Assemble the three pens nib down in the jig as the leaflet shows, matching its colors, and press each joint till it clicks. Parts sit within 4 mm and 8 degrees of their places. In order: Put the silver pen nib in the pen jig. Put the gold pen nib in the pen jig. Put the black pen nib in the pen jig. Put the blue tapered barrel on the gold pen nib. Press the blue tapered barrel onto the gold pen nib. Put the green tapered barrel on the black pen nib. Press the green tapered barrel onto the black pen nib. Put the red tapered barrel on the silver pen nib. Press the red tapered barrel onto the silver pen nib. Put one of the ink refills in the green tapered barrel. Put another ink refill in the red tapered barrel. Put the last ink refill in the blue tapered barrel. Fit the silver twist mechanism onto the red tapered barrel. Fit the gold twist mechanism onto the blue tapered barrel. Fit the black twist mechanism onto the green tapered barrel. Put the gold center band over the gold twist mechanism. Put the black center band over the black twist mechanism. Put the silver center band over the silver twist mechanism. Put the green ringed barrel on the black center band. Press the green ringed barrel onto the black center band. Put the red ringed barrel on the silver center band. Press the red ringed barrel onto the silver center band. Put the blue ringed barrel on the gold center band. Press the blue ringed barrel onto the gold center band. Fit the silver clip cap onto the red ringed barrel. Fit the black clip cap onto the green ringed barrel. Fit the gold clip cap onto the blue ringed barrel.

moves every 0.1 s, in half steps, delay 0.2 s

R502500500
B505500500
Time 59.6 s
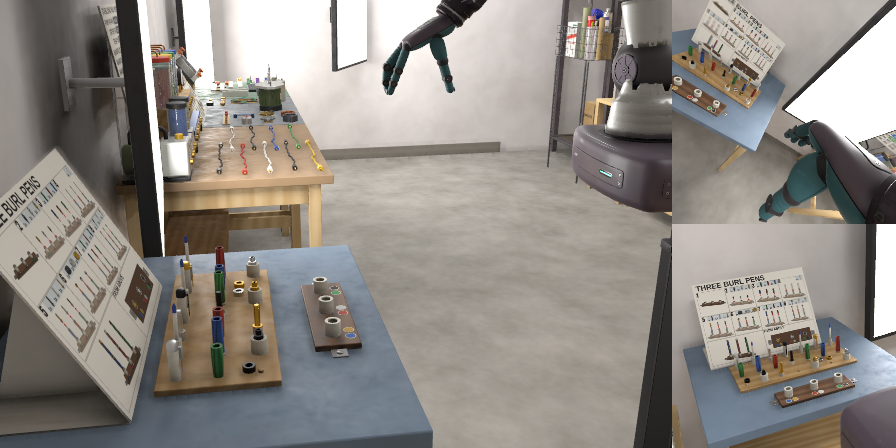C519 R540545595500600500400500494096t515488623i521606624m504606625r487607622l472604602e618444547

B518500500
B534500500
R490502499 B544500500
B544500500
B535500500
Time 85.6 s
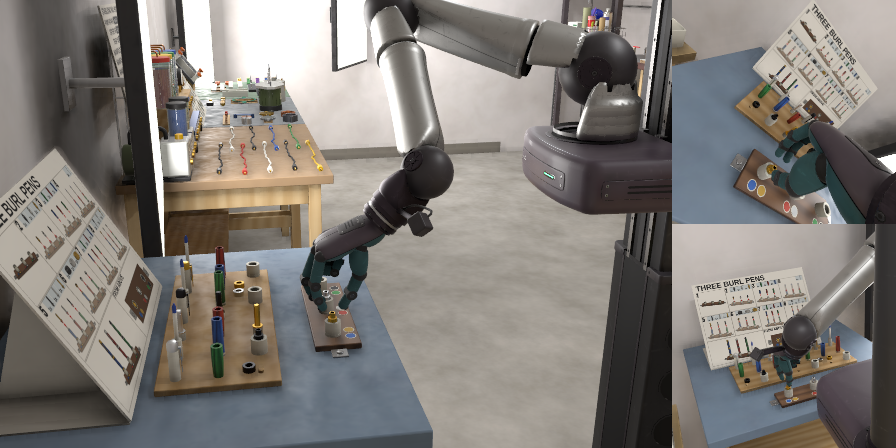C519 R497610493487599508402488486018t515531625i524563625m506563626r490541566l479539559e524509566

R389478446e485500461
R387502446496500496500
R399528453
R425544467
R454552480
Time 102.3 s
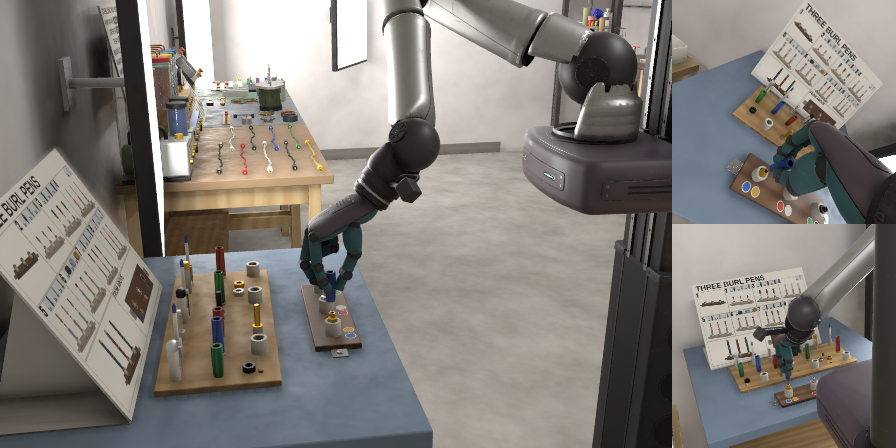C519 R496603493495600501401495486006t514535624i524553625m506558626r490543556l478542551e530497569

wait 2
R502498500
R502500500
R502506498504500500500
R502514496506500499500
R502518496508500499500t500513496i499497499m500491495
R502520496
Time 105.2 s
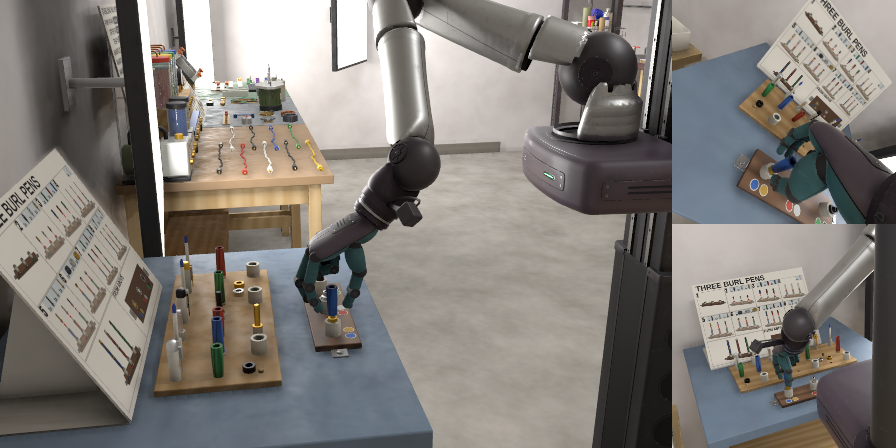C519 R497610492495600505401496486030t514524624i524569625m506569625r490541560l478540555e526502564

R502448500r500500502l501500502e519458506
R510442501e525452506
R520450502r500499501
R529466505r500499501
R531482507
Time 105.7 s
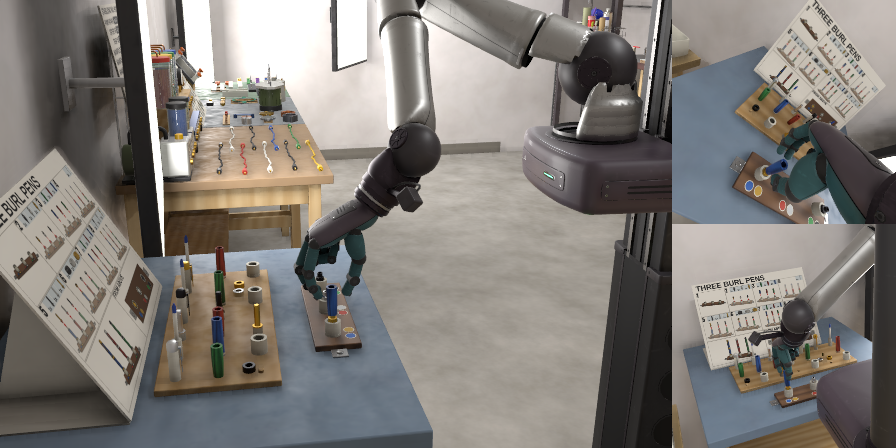C519 R497604492495600505401496486029t514525624i523569625m506569625r490541565l479539559e528497565

R527492506
hold
R510498503
hold
hold
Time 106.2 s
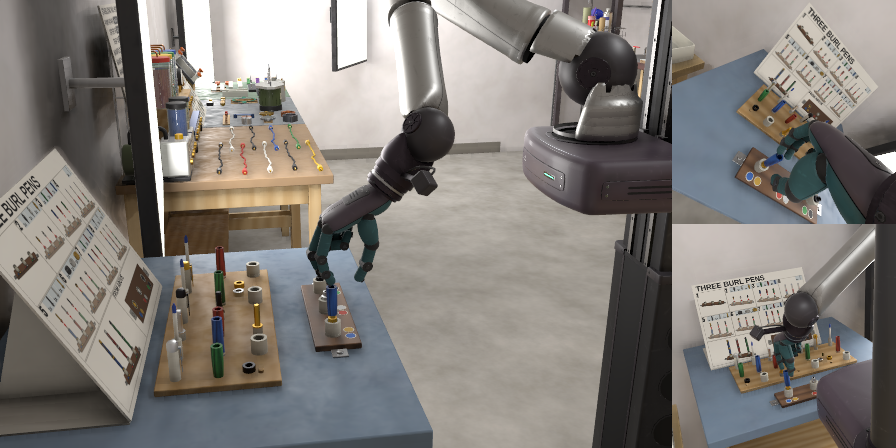C519 R502599493495600505401496486029t514525624i523569625m506569625r490540566l479539560e531493566

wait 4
R502500502
hold
hold
R502506500
R504512498
R502518500
R502522502
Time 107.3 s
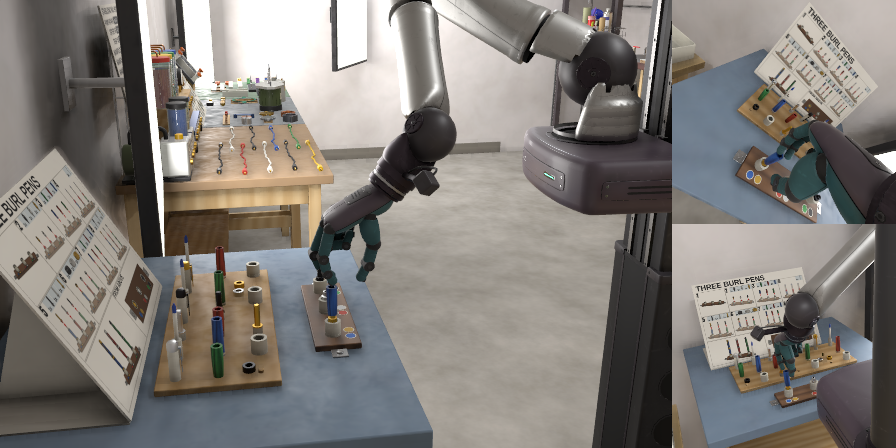C519 R502599493495600505401496486029t514525624i523569625m506569625r490540566l479539560e531493566

R502522504
R503524508i500500501m500500501
R503524508e490524505
Ri501501502
R503518506i501503502m501502502
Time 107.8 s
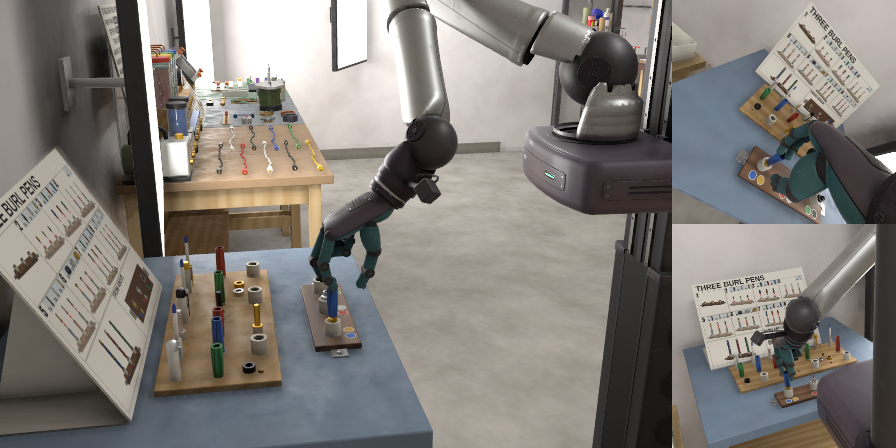C519 R502602493494600505401495486028t514525624i523567624m506567624r490540566l479539560e529496565

Rm501503502
hold
Ri500505501m500504501
Ri500505502m500504502
Ri500506502
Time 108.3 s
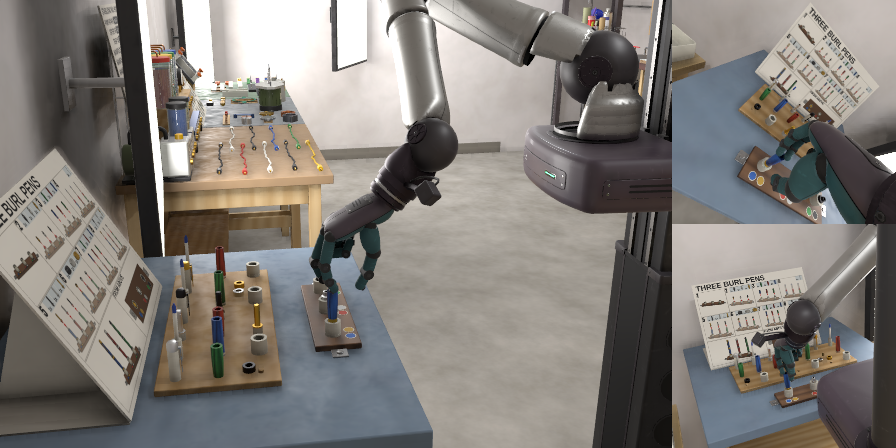C519 R502602493493600504401494486027t514525624i524566625m506567625r490540566l479539560e529497566

hold
R505512508
R503502506
R500484504i500505501
R494466499
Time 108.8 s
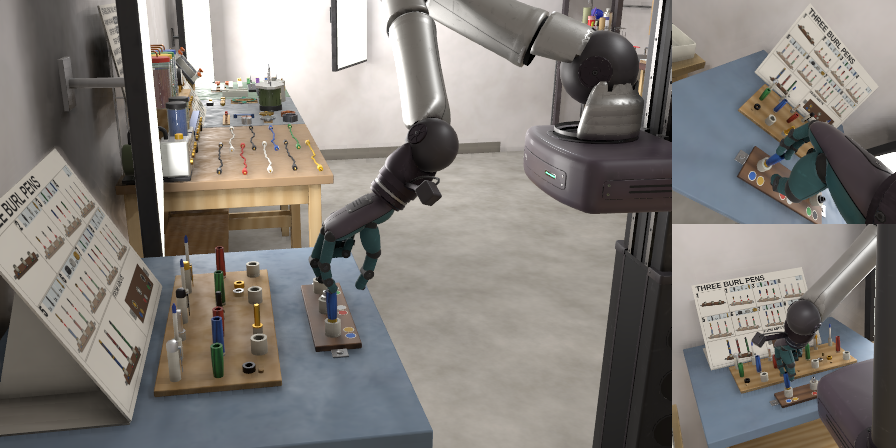C519 R502602493493600504401494486028t514525624i524567626m506568625r490540566l479539560e529497566

R475454484e515464493
R449450464i500498499m500499499e506472481
R421462445498500500500i500496499m500498499
R399476431m500498499
R387492422496500500500e463530443
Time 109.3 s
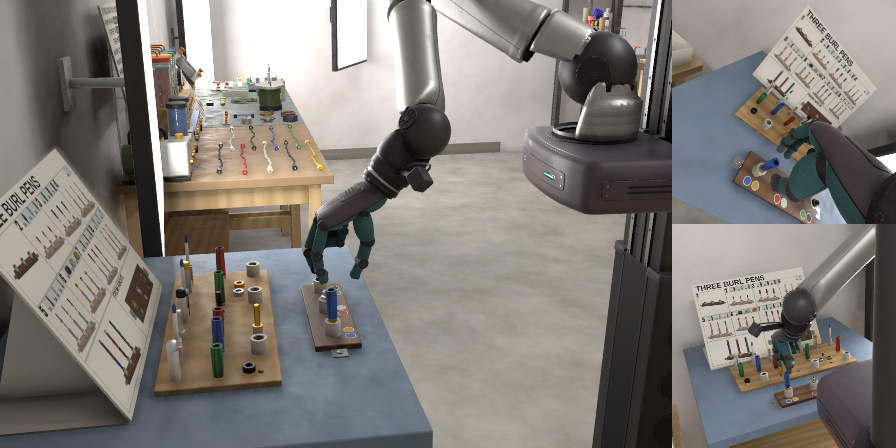C519 R500598492495600505401496486032t514525624i524572627m506570627r490540566l479539560e531492565

R380502418496500500500e458542437
R380514418496500500500e456554434
R382524418496500502500e455564428
R391536425496500502500
R404546434496500502500
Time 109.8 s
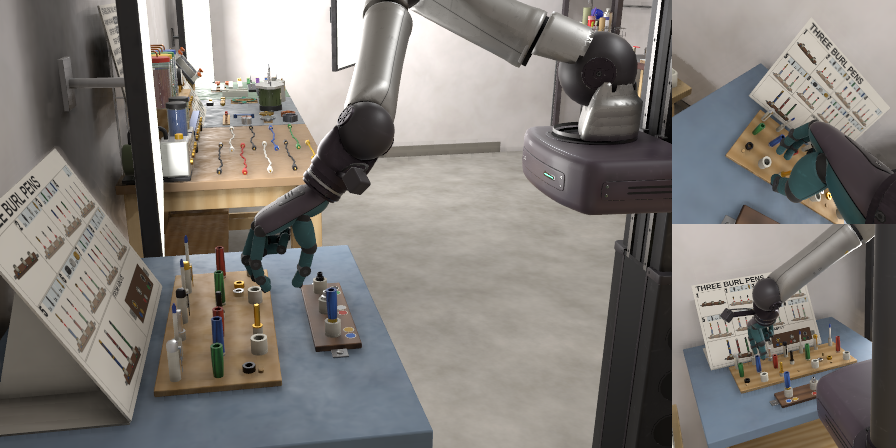C519 R479595478496600504401496486029t514525624i524568626m506568626r490540566l479539560e525497554

R427558452
R457566472
R481570488
R494566499e489550489
R500556500
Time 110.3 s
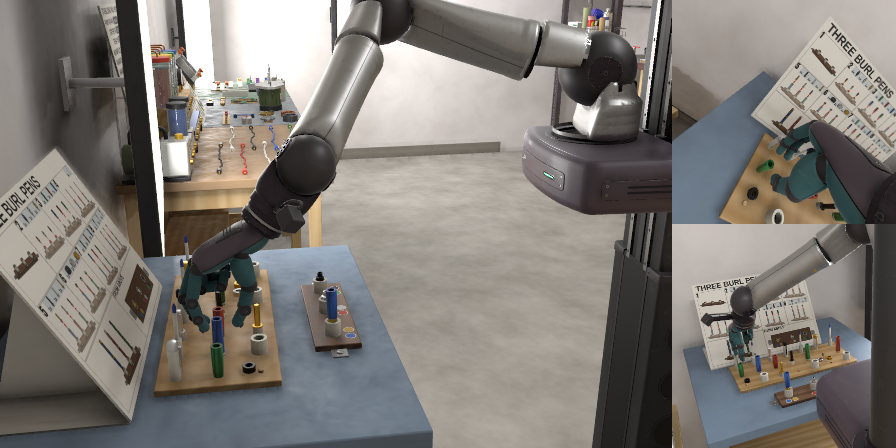C519 R459604464496600502401496486029t514525624i524568626m506568626r490540566l479539560e518509541

R502544504
R502530502
R502518502
hold
hold
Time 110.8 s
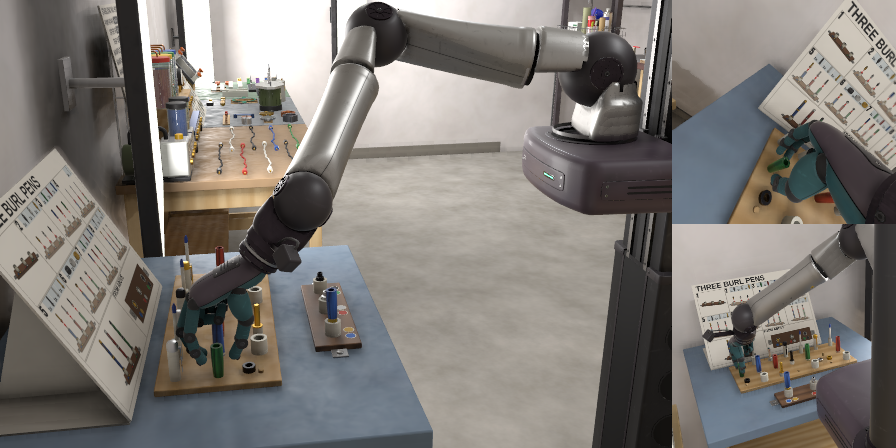C519 R458615464495600501401495486029t514525624i524568626m506568626r490540566l479539560e516517539

hold
Ri500498500m500498500
Rt501504501i500494500m500494500
Rt501504500i500494500
Rt500505500i500494500m500494500
